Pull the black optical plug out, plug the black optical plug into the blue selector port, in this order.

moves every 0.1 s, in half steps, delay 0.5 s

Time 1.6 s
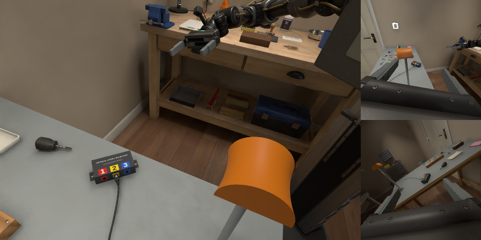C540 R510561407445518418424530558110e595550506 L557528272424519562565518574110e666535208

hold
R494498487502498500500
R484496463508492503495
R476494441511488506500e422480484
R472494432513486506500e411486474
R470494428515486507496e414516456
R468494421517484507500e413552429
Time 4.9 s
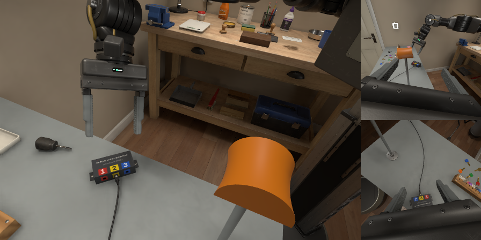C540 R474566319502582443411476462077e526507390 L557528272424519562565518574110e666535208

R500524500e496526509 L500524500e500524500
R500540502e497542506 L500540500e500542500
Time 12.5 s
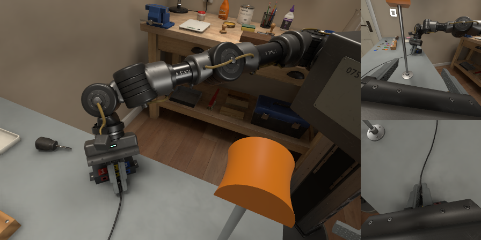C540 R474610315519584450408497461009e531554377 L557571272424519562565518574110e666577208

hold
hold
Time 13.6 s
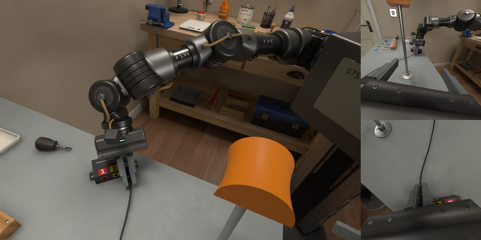C540 R478609320521585451408501461009e529544385 L557571272424519562565518574110e666577208

R493500517
R493500517502500500500
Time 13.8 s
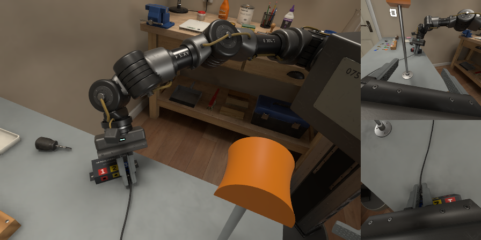C540 R478609321521585451408501461009e528544385 L557571272424519562565518574110e666577208

R493500515
hold
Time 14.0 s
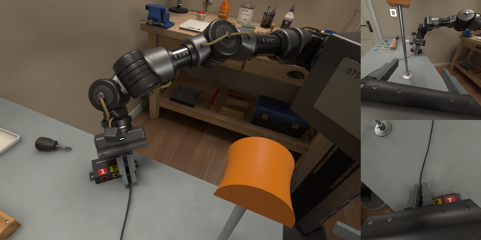C540 R478609321521585451408501461009e528544386 L557571271424519562565518574110e666577208

hold
R497500506
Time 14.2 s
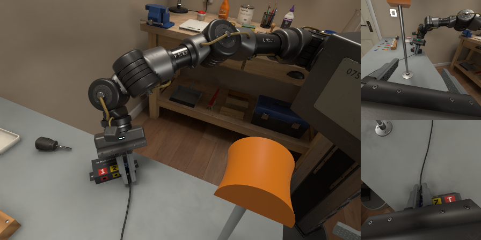C540 R478609322522584451408501461009e528544386 L557571271424519562565518574110e666577208

R500500498
R501500496
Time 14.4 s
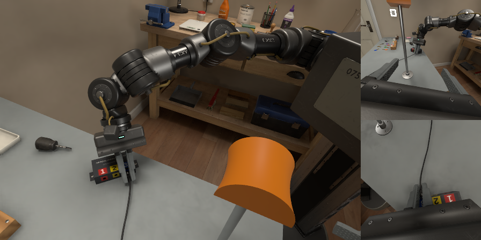C540 R477609322522584451408501460009e528544387 L557571271424519562565518574110e666577208

R501500494
hold
R503500494
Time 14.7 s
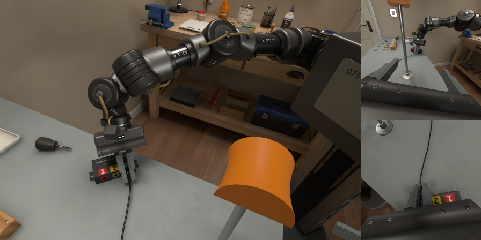C540 R477609322522584451408501460009e528544387 L557571271424519562565518574110e666578208

hold
hold
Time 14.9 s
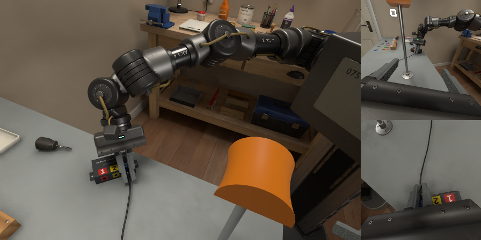C540 R477609322522585451408501461009e528544386 L557571272424519562565518574110e666577208

R500500498500500500500
hold
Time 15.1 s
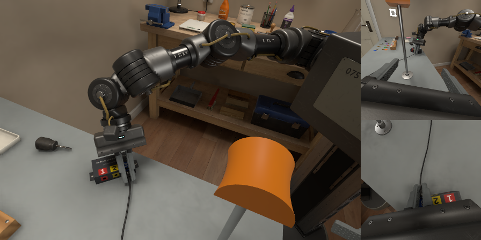C540 R477609322521585452408501461009e528544386 L556571272424519562565518574110e666577208

R500500498
R500500500
hold
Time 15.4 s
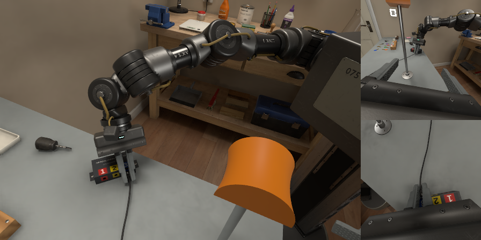C540 R477609322521585452408501461009e528544386 L557571272424519562565518574110e666577208

hold
hold
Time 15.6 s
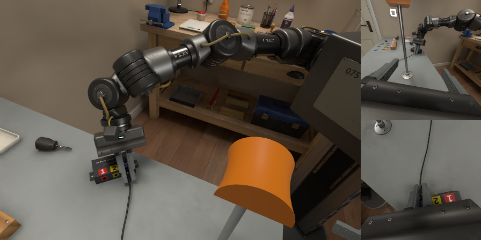C540 R477609322521585452408501461009e528544386 L557571272424519562565518574110e666577208

hold
hold
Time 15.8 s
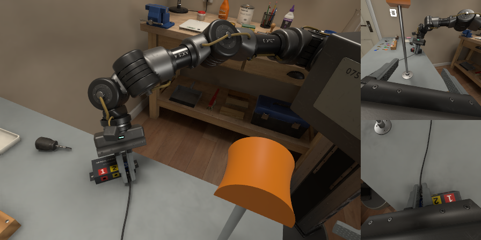C540 R477609322521585452408501461009e528544386 L557571272424519562565518574110e666577208

hold
hold
hold
hold
R500500500500500500515
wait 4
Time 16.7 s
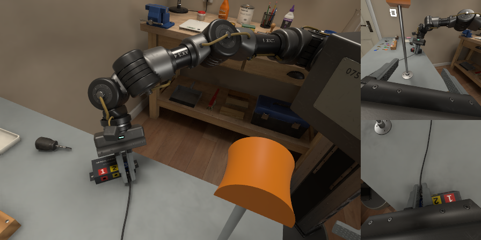C540 R477609322521585452408501461009e528544386 L557571272424519562565518574110e666577208

hold
R500494500
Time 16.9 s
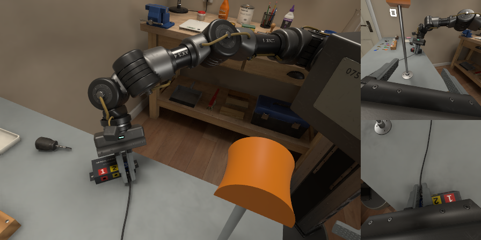C540 R477609322521585452408501461010e528544386 L557571272424519562565518574110e666577208

R503482496
R502466498495500503517
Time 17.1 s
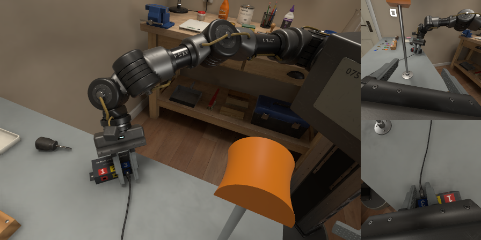C540 R477609322521585452408501461024e528544386 L557571272424519562565518574110e666577208

R503450507488498510500
R501440518481498515531
R502438525478498520500
R503440529476498522522
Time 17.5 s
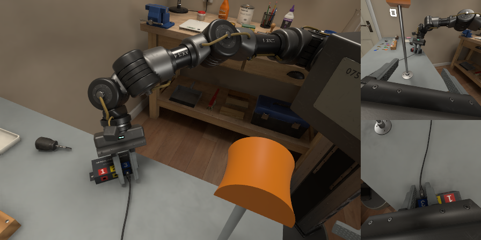C540 R477609322521585452408501461024e528544386 L557571272424519562565518574110e666577208

R504438535475496524500
R503442539476496522509
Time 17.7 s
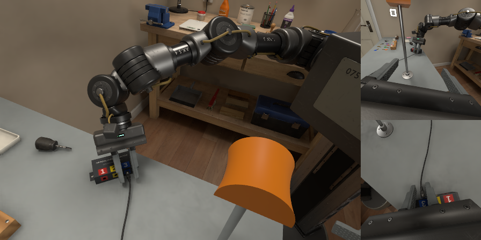C540 R478606322521585451408500461024e528541387 L557571272424519562565518574110e666577208

R505452538479498516500
R505466527486498512500
